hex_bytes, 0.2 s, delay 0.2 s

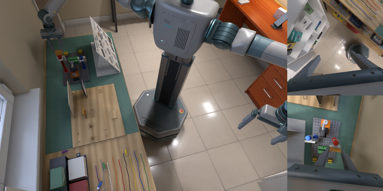R -577 957 994, -4 100 -6, -96 -6 -26, 51. L 519 710 281, 0 100 0, -87 0 48, 128. Base. Camera 1928, 4 84 54, 100 -5 0

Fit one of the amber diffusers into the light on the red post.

7FE8138148657FB808A38800800800800800800000800800800
